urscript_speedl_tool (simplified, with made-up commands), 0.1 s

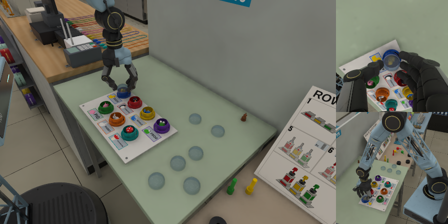R -190 486 745, 3 100 1, 98 -3 21, 41, tips 0 -34 176, 30 26 177, 0 31 178, -30 26 177. Base. Camera 548, 2 65 76, 100 -2 0

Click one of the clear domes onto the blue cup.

speedl(in_tool([0.000, -0.001, 0.027, 0.00, 0.00, 0.00]), a=5)
rq_move(214)
set_thumb([0.000, 0.000, 0.000])
set_index([0.000, 0.000, 0.000])
set_middle([0.000, 0.000, 0.000])
set_ring([0.000, 0.000, 0.000])
set_base([0.000, 0.000, 0.00])
